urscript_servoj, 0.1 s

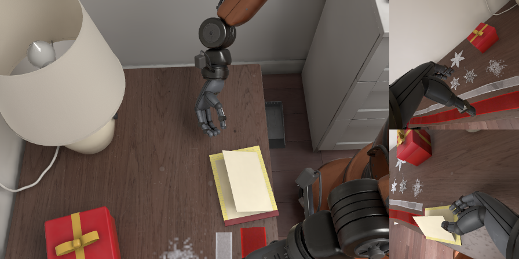R joints 60 69 37 78 0 39 19, 516 -279 848, 1 98 -21, 61 -17 -77, 28, tips 12 19 104, 17 60 105, 3 59 105, -11 60 102. L joints -40 47 -36 94 -11 14 24, 592 50 1039, 0 0 -100, -100 0 0, 81, tips 13 10 103, 18 -89 104, 3 -89 105, -11 -90 102. Torso joints 168. Camera 688 101 1693, -13 -42 -90, -92 38 -5
servoj([1.0389, 1.2038, 0.6397, 1.3565, 0.0057, 0.6854, 0.3399]) # right
rq_move(167) # right
set_thumb([0.012, 0.019, 0.104]) # right
set_index([0.017, 0.060, 0.105]) # right
set_middle([0.003, 0.059, 0.105]) # right
set_ring([-0.011, 0.060, 0.102]) # right
servoj([-0.7033, 0.8272, -0.6312, 1.6427, -0.1892, 0.2377, 0.4253]) # left
rq_move(0) # left
set_thumb([0.013, 0.010, 0.103]) # left
set_index([0.018, -0.089, 0.104]) # left
set_middle([0.003, -0.089, 0.105]) # left
set_ring([-0.011, -0.090, 0.102]) # left
set_torso([0.168])

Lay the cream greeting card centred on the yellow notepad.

servoj([1.0441, 1.1414, 0.6489, 1.3817, 0.0217, 0.7150, 0.3609]) # right
rq_move(166) # right
servoj([-0.7029, 0.8281, -0.6309, 1.6417, -0.1891, 0.2382, 0.4254]) # left
